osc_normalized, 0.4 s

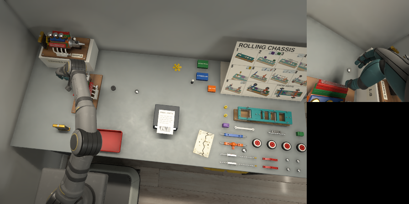R 580 140 147, -4 3 -100, 37 93 1, 44, tips 13 11 105, 18 68 106, 3 68 105. Base. Camera 182 -310 1153, 31 3 -95, 10 -99 0

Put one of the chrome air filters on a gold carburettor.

[0.260, 0.303, -0.201, -0.031, -0.028, -0.173, -0.10, 0.000, 0.000, 0.000, 0.000, 0.000, 0.000, 0.000, 0.000, 0.000, 0.000, 0.000, 0.000]
